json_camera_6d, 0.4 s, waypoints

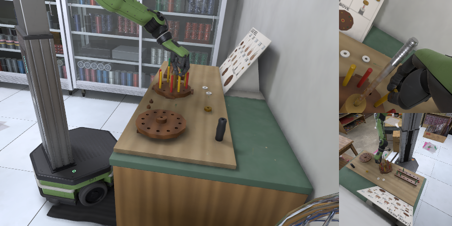R 42 -169 965, -1 89 46, 95 15 -29, 0, tips 15 39 124, 24 54 125, 6 54 125, -11 43 56. Base. Camera 1169, 7 -88 -48
{"arm": {"position": [0.042, -0.169, 0.965], "rotation": [0.325, -0.429, 0.842, 0.946, 0.154, -0.287], "gripper": 0.000, "thumb": [0.015, 0.039, 0.124], "index": [0.024, 0.054, 0.125], "middle": [0.006, 0.054, 0.125], "ring": [-0.011, 0.043, 0.056]}, "base": [0.000, 0.000, 0.000]}

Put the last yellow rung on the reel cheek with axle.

{"arm": {"position": [0.042, -0.158, 0.971], "rotation": [0.318, -0.432, 0.844, 0.948, 0.155, -0.278], "gripper": 0.001, "thumb": [0.016, 0.046, 0.122], "index": [0.023, 0.050, 0.124], "middle": [0.006, 0.051, 0.123], "ring": [-0.011, 0.043, 0.056]}, "base": [0.000, 0.000, 0.000]}
